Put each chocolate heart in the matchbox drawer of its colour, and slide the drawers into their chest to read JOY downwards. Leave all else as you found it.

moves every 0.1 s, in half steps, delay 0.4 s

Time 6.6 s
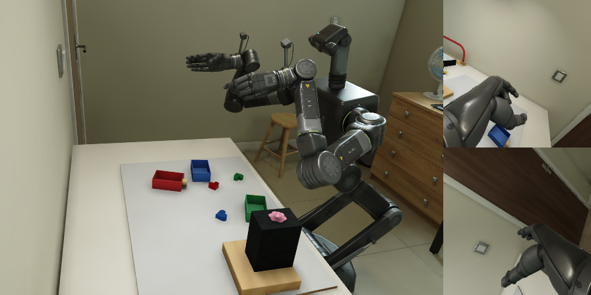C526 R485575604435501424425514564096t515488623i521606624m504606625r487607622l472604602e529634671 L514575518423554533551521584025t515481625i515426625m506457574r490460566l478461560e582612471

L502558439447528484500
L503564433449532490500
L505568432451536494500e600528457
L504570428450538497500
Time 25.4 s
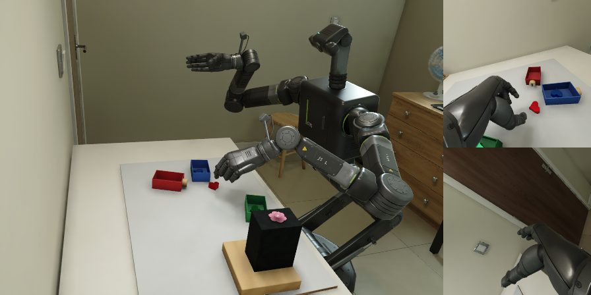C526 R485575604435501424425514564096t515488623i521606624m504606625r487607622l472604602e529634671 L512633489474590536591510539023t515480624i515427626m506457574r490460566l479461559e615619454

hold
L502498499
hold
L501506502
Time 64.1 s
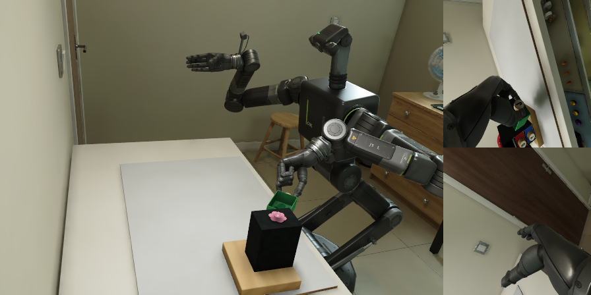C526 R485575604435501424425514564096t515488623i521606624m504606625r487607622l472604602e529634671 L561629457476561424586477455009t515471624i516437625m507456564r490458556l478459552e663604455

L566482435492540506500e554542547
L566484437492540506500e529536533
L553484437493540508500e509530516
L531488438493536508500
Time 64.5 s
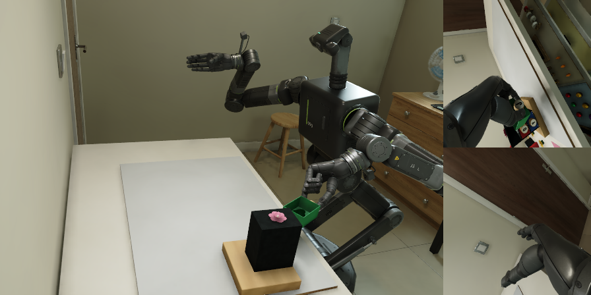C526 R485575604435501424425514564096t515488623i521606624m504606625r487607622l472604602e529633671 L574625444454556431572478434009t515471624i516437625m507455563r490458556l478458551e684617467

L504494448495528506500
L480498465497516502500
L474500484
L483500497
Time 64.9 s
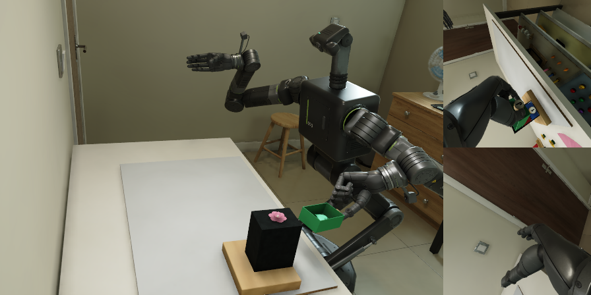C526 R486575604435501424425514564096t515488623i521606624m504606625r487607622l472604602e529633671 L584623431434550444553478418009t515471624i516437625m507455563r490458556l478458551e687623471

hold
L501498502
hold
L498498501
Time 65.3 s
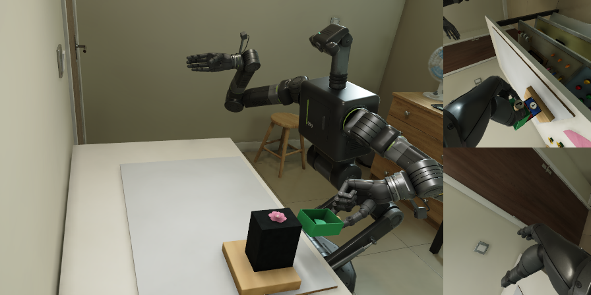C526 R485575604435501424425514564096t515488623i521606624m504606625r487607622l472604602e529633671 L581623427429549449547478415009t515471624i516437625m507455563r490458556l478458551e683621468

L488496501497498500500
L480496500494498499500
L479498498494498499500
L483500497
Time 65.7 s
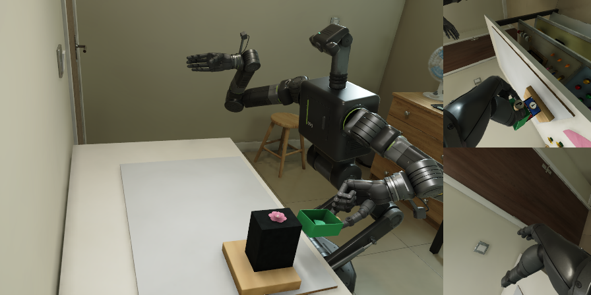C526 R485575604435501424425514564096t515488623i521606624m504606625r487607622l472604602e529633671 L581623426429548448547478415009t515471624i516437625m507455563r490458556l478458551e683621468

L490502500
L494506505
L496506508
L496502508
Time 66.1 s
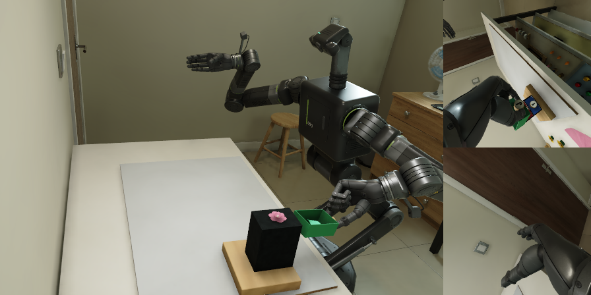C526 R485575604435501424425514564096t515488623i521606624m504606625r487607622l472604602e529633671 L577623426430547446548475416009t515471624i516437625m507455563r490458556l478458551e682619466

L495496506502500496500
L495490506504502492500
L493484500505504489500
L491482494505508486500
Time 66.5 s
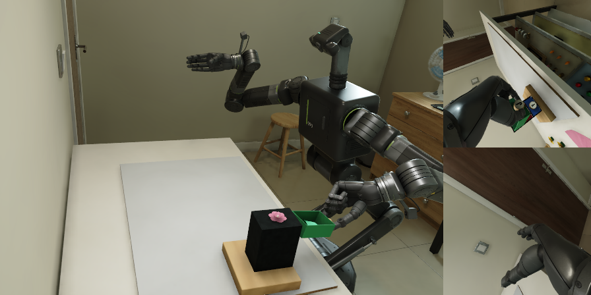C526 R485575604435501424425514564096t515488623i521606624m504606625r487607622l472604602e529633671 L576624426430547446548475416009t515471624i516437625m507455563r490458556l478458551e682619466

L489480485505512486500
L489480481505516486500
L486480478505518486500
L484482477503516488500
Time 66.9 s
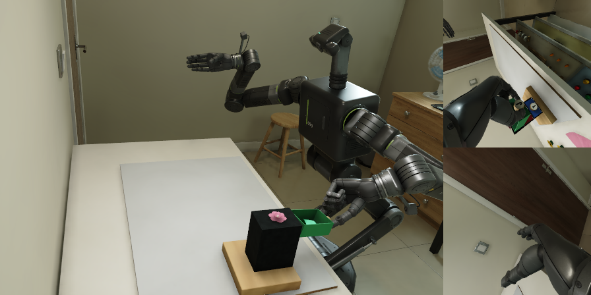C526 R485575604435501424425514564096t515488623i521606624m504606625r487607622l472604602e529633671 L575622426432554450544475414009t516471624i515437625m507455563r490458556l478458551e678615463

L488486487502510493500
L495494496500504497500
L501496502
hold
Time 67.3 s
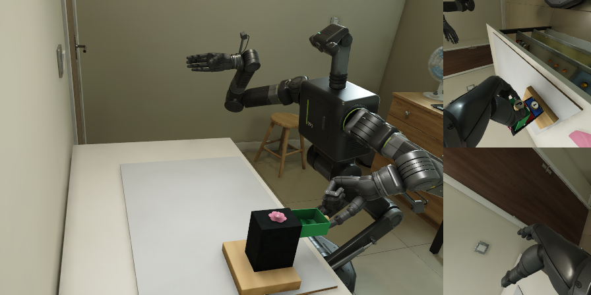C526 R485575604435501424425514564096t515488623i521606624m504606625r487607622l472604602e529633671 L572619422432562460531475409009t515471624i515437625m507455563r490458556l478458551e669608457

hold
hold
hold
L499496506
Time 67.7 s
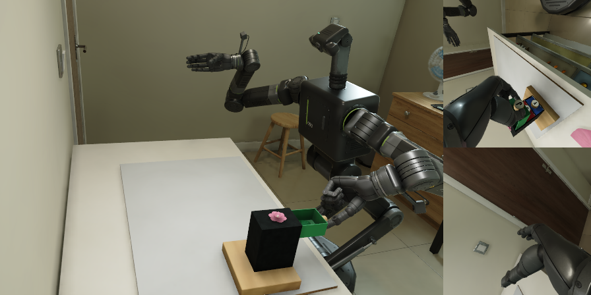C526 R485575604435501424425514564096t515488623i521606624m504606625r487607622l472604602e529633671 L571619421433563461529475408009t515471624i515437625m507455563r490458556l478458551e667607457

hold
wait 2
L489494498502502499500
L475492493500502497500
L463494490500502497500
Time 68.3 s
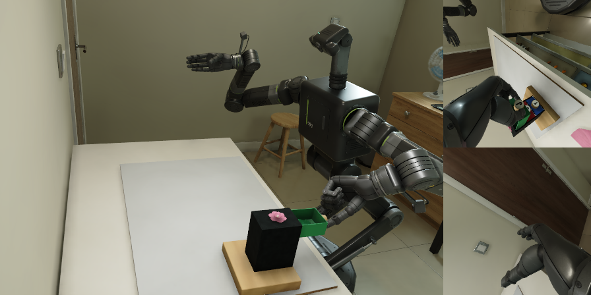C526 R485575604435501424425514564096t515488623i521606624m504606625r487607622l472604602e529633671 L571619421433563461530475408009t515471624i515437625m507455563r490458556l478458551e667607457

L455496489
L452498488
L454496491
L464496491
L472494496
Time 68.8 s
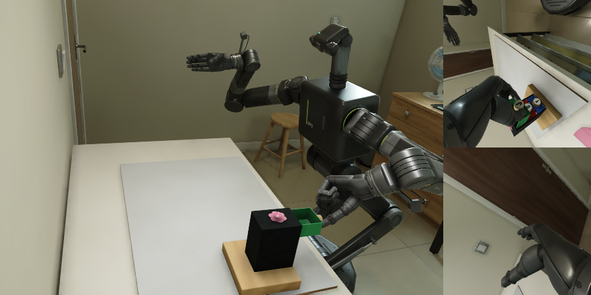C526 R485575604435501424425514564096t515488623i521606624m504606625r487607622l472604602e529633671 L566618420433564462528475407009t515471624i515437625m507455563r490458556l478458551e661602454

L483496497
L490496500
L496496501
hold
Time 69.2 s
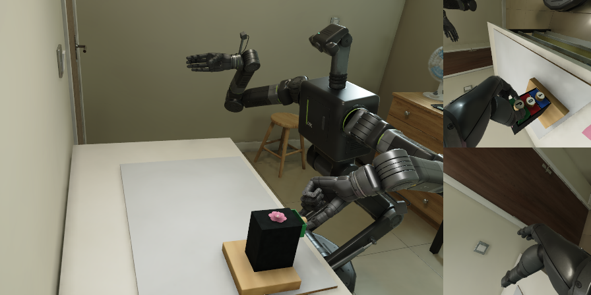C526 R485575604435501424425514564096t515488623i521606624m504606625r487607622l472604602e529633671 L557618417433564462528475407009t515471624i515437625m507455563r490458556l478458551e654599452

hold
Lt501492498i501506498
L502496503498500501500t501500500i500501500
Lt500501500i500499500
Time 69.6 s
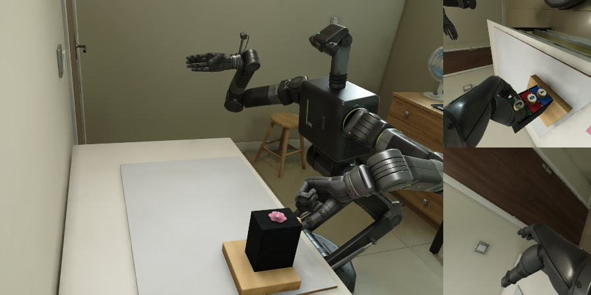C526 R485575604435501424425514564096t515488623i521606624m504606625r487607622l472604602e529633671 L555618416433564462528475407009t515471624i516437625m507455563r490458556l478458551e652598452

Lt500502500i500499500
L500496503t500502500i500498500
Lt500502500i500497500
Lt500508500i500491500m500501504r500500503l501502502
L506496505t500513500i500483500m500500506r500501503l501503503
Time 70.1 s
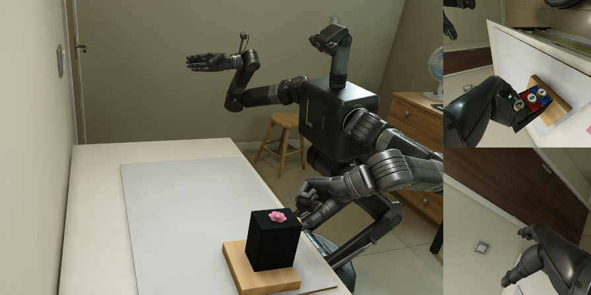C526 R485575604435501424425514564096t515488623i521606624m504606625r487607622l472604602e529633671 L555618416433564462528474407012t516473624i515435625m507455563r490458556l478458551e653598452

L521492509502500499500t500515500i500478499m500500506r500502507l500502505
L541486512i500486499m499500506r500501505
L557470518i500497500m499501505l501500503
L564456520i500503501r500500502l501500502
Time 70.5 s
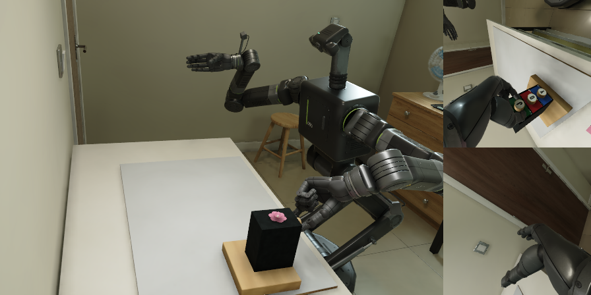C526 R485575604435501424425514564096t515488623i521606624m504606625r487607622l472604602e529633671 L555618417433564462528474407024t516480624i515425625m507456567r490458558l479460553e653599452

L567440521m500500502r500500502
L565434522t499500500r500500502l500500502
L559434519r500500502
L551444515
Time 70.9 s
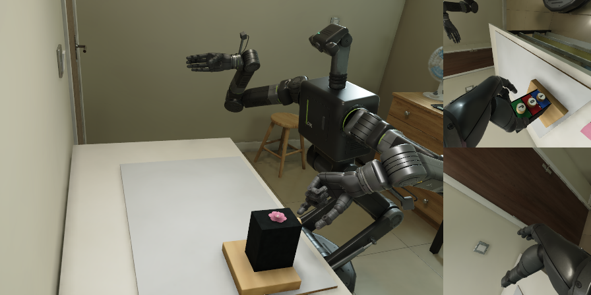C526 R485575604435501424425514564096t515488623i521606624m504606625r487607622l472604602e529633671 L565613419433564462528475407040t516490624i515414625m506457573r490460563l479461557e660602454

L541456512l500500501
L530468510
L516480508
hold
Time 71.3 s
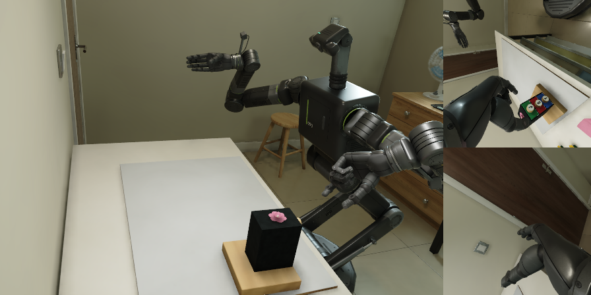C526 R485575604435501424425514564096t515488623i521606624m504606625r487607622l472604602e529633671 L577601423433564463528475407040t515490624i516415626m506457574r490460566l479461559e664603455

hold
L500498503
hold
hold
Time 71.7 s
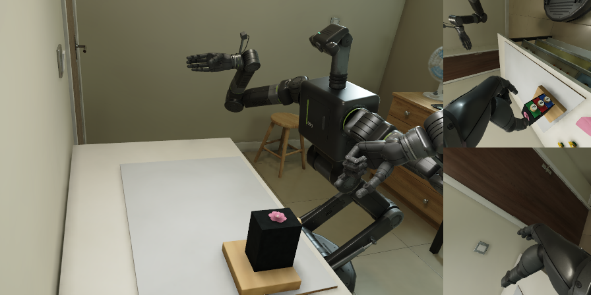C526 R485575604435501424425514564096t515488623i521606624m504606625r487607622l472604602e529633671 L582597424433564463528475407040t515490624i516415626m506457574r490460566l479461560e665604455

hold
hold
hold
hold
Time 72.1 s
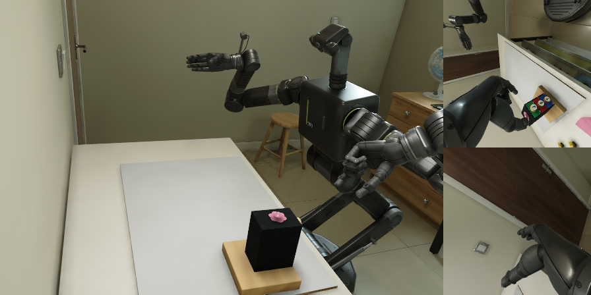C526 R485575604435501424425514564096t515488623i521606624m504606625r487607622l472604602e529633671 L581597424433564463528475407040t515490624i516415626m506457574r490460566l479461560e665604455

hold
hold
hold
hold
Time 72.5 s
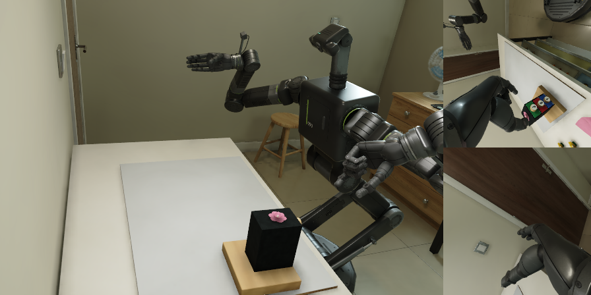C526 R485575604435501424425514564096t515488623i521606624m504606625r487607622l472604602e529633671 L581597424433564463528475407040t515490624i516415626m506457574r490460566l479461560e665604455

done
